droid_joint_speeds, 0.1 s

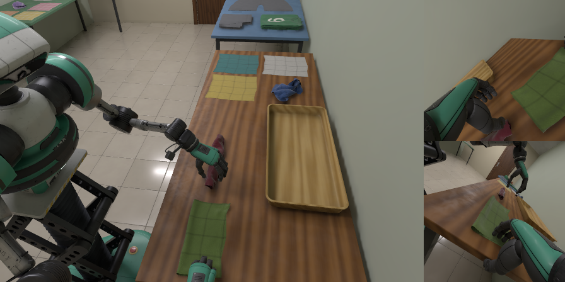R joints 46 28 -39 49 97 -78 -95, 527 -177 785, 0 24 -97, -1 97 24, 57, tips 15 13 124, 21 84 125, 4 86 125, -13 82 122, -27 82 111. L joints 18 28 -23 112 16 -70 23, 520 155 891, 13 -2 -99, -98 17 -14, 50, tips 15 -14 124, 21 -79 125, 4 -79 125, -13 -79 122, -28 -82 109. Torso joints 300. Base. Camera 654 -532 1680, -14 74 -66, 99 15 -3

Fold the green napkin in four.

[-0.02, 0.01, 0.05, -0.02, 0.04, 0.00, -0.10, 0.71, 0.000, 0.000, 0.000, 0.000, 0.000, 0.000, 0.000, -0.014, 0.000, 0.000, -0.017, 0.000, -0.002, -0.019, 0.001, 0.00, 0.00, 0.00, 0.00, 0.01, 0.00, 0.00, 0.47, 0.000, 0.000, 0.000, 0.000, 0.000, 0.000, 0.000, 0.000, 0.000, 0.000, 0.000, 0.000, 0.000, 0.000, 0.000, 0.000, 0.000, 0.000, 0.00]
